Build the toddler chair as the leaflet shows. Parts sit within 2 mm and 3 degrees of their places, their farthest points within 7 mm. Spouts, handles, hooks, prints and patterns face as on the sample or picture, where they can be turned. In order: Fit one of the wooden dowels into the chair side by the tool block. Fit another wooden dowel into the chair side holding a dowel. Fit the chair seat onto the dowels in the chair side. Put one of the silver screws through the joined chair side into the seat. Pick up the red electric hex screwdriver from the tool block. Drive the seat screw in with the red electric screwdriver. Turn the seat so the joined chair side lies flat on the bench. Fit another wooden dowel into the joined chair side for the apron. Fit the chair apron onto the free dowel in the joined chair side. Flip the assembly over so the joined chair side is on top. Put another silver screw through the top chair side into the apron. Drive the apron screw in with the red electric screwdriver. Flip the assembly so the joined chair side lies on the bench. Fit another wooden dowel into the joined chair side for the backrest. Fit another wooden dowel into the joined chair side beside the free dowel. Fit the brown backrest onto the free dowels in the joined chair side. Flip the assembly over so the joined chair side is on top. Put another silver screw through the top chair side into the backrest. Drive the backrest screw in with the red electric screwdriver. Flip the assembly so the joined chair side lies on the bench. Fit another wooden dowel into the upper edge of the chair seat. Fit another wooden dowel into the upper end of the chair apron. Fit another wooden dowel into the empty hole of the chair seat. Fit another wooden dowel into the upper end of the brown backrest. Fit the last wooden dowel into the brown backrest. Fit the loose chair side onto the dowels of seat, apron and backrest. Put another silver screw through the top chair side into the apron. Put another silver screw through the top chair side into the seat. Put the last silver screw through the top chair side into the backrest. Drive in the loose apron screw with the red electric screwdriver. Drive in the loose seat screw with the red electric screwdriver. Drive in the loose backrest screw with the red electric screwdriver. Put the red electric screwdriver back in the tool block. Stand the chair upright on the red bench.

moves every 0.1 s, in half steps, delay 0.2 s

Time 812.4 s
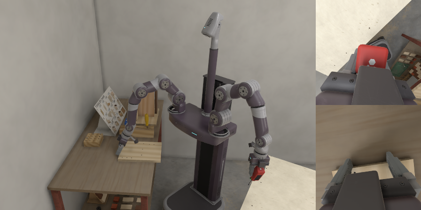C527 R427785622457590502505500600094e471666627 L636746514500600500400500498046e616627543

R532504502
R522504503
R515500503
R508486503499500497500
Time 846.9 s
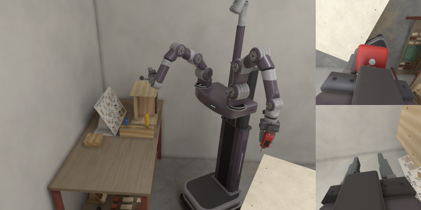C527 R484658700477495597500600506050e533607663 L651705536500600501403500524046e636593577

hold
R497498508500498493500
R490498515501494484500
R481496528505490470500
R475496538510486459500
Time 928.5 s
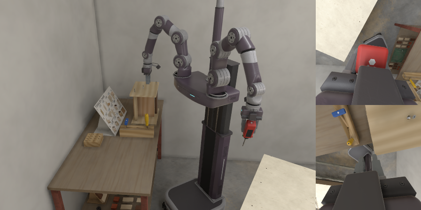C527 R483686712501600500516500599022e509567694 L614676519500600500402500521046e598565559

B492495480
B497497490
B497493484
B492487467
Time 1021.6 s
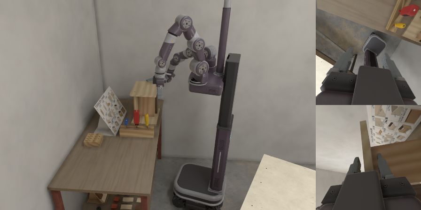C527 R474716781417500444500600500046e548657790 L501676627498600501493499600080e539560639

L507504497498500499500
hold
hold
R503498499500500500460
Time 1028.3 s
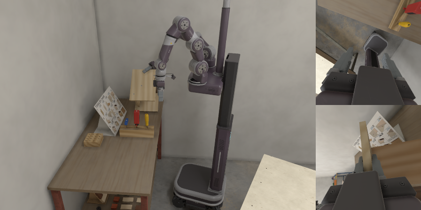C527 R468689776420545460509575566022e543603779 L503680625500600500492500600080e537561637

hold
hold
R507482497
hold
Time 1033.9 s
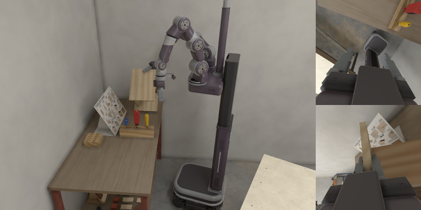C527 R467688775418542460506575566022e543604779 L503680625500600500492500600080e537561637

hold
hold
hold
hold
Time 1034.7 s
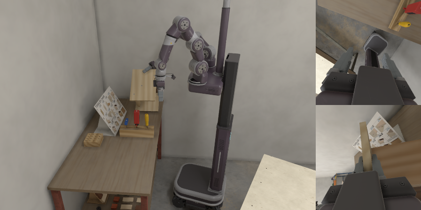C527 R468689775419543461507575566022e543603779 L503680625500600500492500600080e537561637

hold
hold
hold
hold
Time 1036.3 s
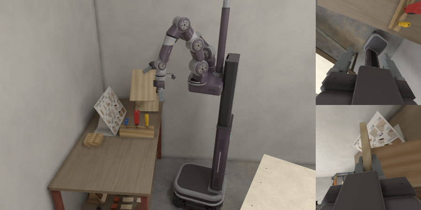C527 R468689775420545461509574566022e543603779 L503680625500600500492500600080e537561637

R507498435514496497500
R508498423517496497500
R504498421517492499500
R503502423516490498500
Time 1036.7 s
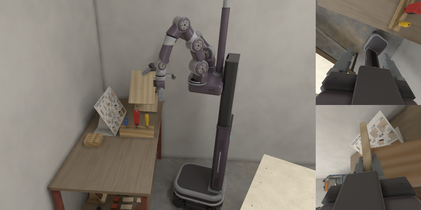C527 R467691766418547467508566574022e541600771 L503680625500600500492500600080e537561637

R502506425517492497500
R501510426518496498500
R502514425517494497500
R501518426517494497500
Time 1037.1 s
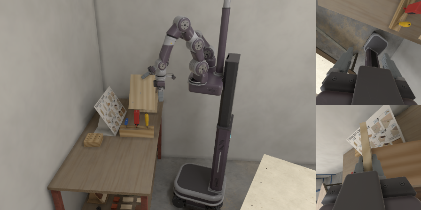C527 R466693750419552474508554584022e537599758 L503680625500600500492500600080e537561637

R502522429517494497500
R502524432515494496500
R504528433515494496500
R503530435515494496500
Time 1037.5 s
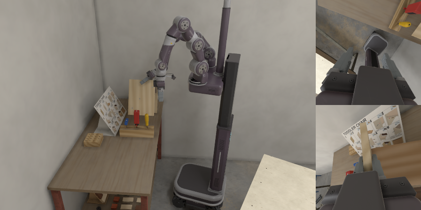C527 R464699734419557484509538592022e534601742 L503680624500600500492500600080e537561637

R503532437513494494500
R504532443512494496500
R504528450511494495500
R504526457508494496500
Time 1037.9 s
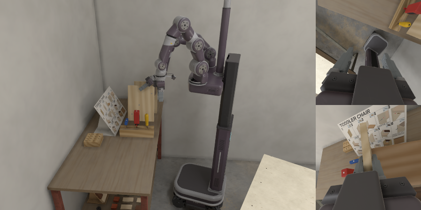C527 R463706722420560493509524597022e532607728 L503680624500600500492500600080e536562637

R504522464505494496500
R504518469505494496500
R504518472504496498500
R504518472504496498500
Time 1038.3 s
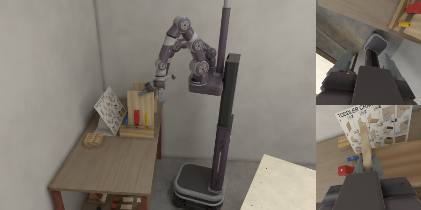C527 R462714711421561501509511599022e532614718 L503680624500600500492500600080e537561637

R504516476502496497500
R503512481501496498500
R504506486499496497500
R504500491
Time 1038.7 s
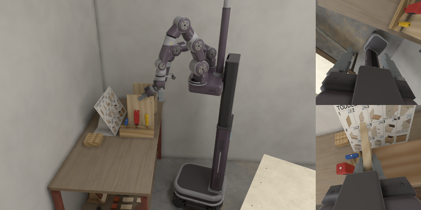C527 R462720705422562505509502600022e532620711 L503680624500600500492500600080e537561637

R504496493
hold
hold
hold
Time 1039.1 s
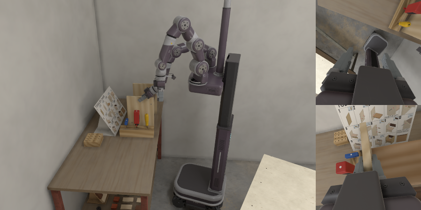C527 R462721704422562507509500600022e532622710 L503680625500600500493500600080e536561637

R501498498498500499528
R502496501500500500500
R503498502500498500500
hold
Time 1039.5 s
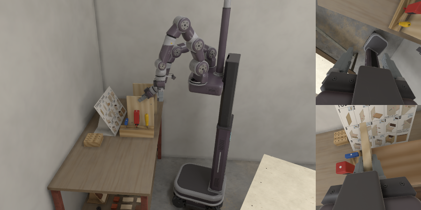C527 R462721704422562507509500600022e532622709 L503680625500600500492500600080e536562637

hold
R505498503
R509494501
R516488498
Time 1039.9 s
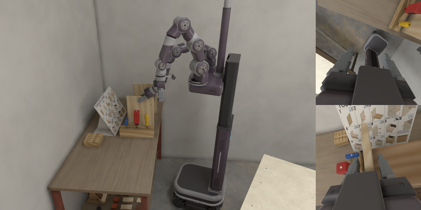C527 R461721704422562506508500600050e532621710 L503680624500600500492500600080e536562637

R526482498
R534474499
R542466499
R547460498500500500530
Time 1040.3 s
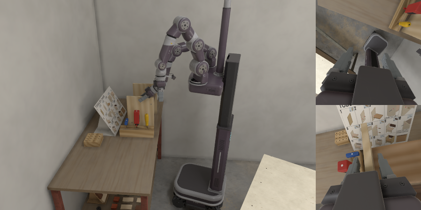C527 R464719703422562506508500600050e533619709 L503680624500600500492500600080e536562637

R547454498
R546446499
R544436498
R540430498e531428497 Le502500501
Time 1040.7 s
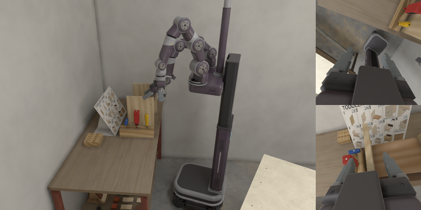C527 R474710703422562506508500600080e537609708 L503680624500600500492500600080e536562637

R535432497
R530440498
R521456502
R513474502
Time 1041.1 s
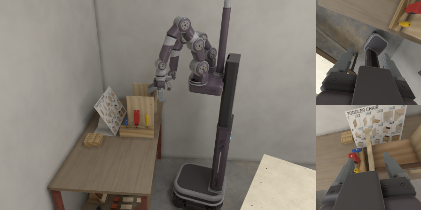C527 R482696702422562506508500600080e544594707 L503680624500600500492500600080e537562637

R507488500
hold
R502498501
hold
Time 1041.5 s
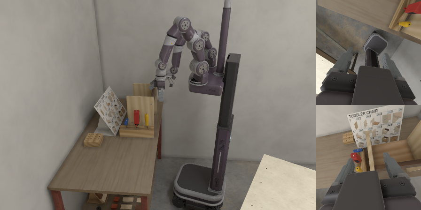C527 R485690702422562506508500600080e548588708 L504680624500600500492500600080e536562637

hold
hold
R504498505
R504500505
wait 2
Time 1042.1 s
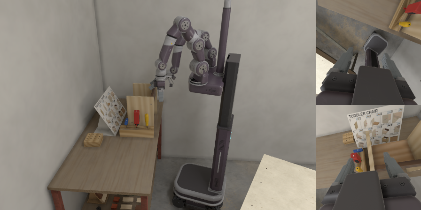C527 R485690702422562506508500600080e548588708 L503680624500600500492500600080e537562637

hold
hold
hold
hold
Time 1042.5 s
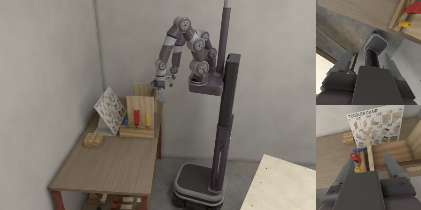C527 R485690702422562506508500600080e548588708 L503680624500600500492500600080e537562637

hold
hold
hold
hold
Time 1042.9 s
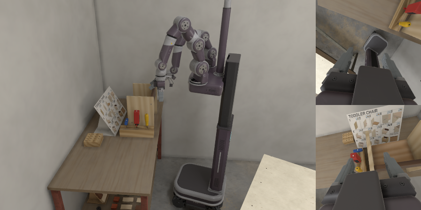C527 R485690702422562506508500600080e548588708 L503680624500600500492500600080e537562637

done
